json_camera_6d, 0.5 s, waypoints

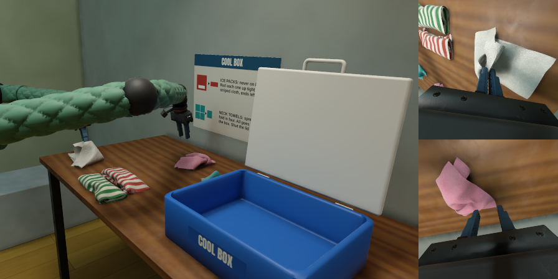R -121 -23 1515, 10 90 42, -69 -24 68, 39. L -591 8 1498, 29 95 -14, -56 28 78, 4. Camera 525, 3 -96 -27
{"right": {"position": [-0.121, -0.023, 1.515], "rotation": [-0.712, 0.364, -0.601, -0.695, -0.238, 0.679], "gripper": 0.039}, "left": {"position": [-0.591, 0.008, 1.498], "rotation": [-0.780, 0.149, -0.607, -0.556, 0.281, 0.783], "gripper": 0.004}}

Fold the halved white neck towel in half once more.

{"right": {"position": [-0.121, -0.022, 1.515], "rotation": [-0.712, 0.363, -0.601, -0.695, -0.238, 0.679], "gripper": 0.039}, "left": {"position": [-0.617, 0.031, 1.538], "rotation": [-0.780, 0.144, -0.609, -0.525, 0.379, 0.762], "gripper": 0.007}}
